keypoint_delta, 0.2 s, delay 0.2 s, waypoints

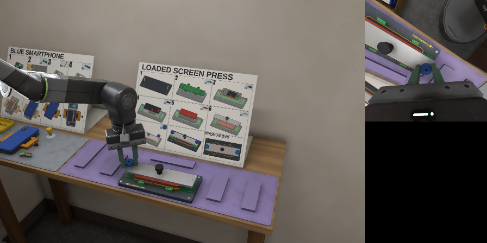R -182 622 779, 0 100 -1, -96 0 -29, 29. Base. Camera 677, -1 52 85, 100 3 0

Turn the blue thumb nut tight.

R499501500473499486527499520 B500500500
